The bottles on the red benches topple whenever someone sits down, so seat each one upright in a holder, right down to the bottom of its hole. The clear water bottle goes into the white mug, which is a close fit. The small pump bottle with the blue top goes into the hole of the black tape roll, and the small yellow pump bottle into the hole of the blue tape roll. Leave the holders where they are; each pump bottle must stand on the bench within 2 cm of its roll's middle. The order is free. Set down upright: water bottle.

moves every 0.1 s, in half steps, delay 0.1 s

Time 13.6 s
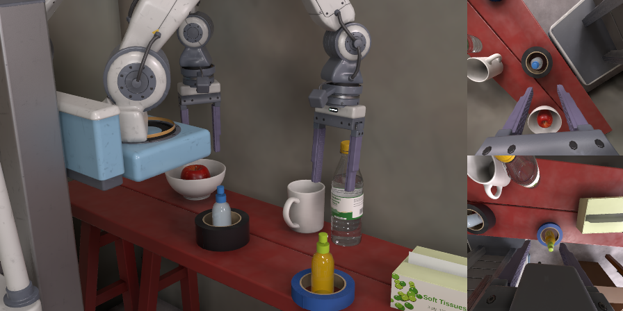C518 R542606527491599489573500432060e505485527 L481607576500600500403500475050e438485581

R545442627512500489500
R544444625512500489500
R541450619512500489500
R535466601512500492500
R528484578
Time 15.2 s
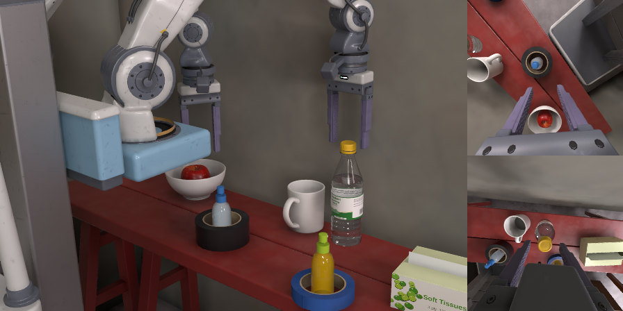C518 R555602560500600500573500432060e505487541 L481607576500600500403500475050e438485581

hold
R500502500
hold
hold
R500500500500500500463
hold
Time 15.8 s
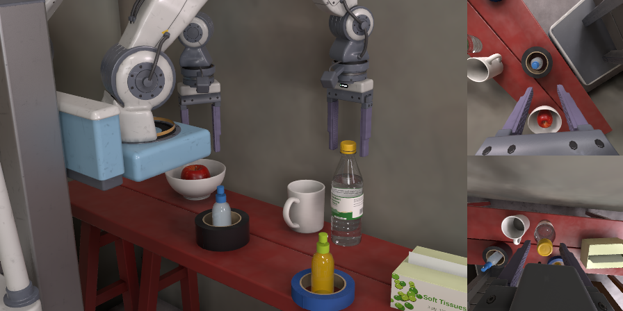C518 R555604560500600500573500432060e507488541 L481607576500600500403500475050e438485581

hold
hold
R500488500
R500468500500500500492
R497436503
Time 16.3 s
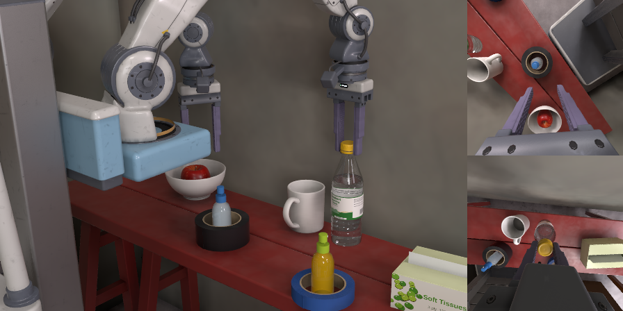C518 R555604560500600500573500432031e507488541 L481607576500600500403500475050e438485581

R495404507
R487380515
R475370526
R457386542
R436418561
